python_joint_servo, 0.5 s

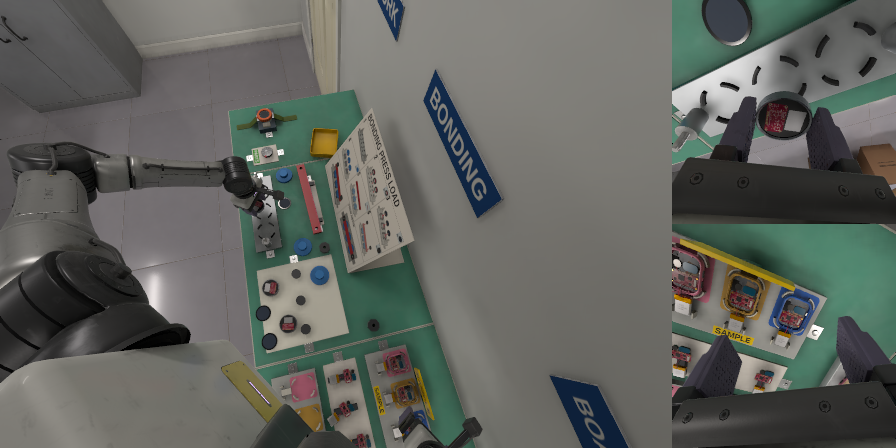R joints -44 2 3 139 0 -85 4, 160 -264 117, 18 -6 -98, -7 -100 5, 94. L joints 1 70 -41 101 59 -57 -43, 311 476 73, 0 -1 -100, -94 -33 1, 51. Torso joints 622. Base. Head 41 69. Camera 202 37 845, 27 24 -93, 65 -76 0
right.servo_j([-0.768, 0.041, 0.049, 2.426, 0.002, -1.482, 0.062])
right.gripper.move(0.094)
left.servo_j([0.009, 1.230, -0.721, 1.764, 1.028, -0.995, -0.746])
left.gripper.move(0.051)
torso.move(0.622)
base.move(0.000, 0.000, 0.000)
head.move(0.713, 1.199)

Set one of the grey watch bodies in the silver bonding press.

left.servo_j([0.183, 1.174, -0.819, 1.550, 1.104, -0.998, -1.658])
left.gripper.move(0.047)
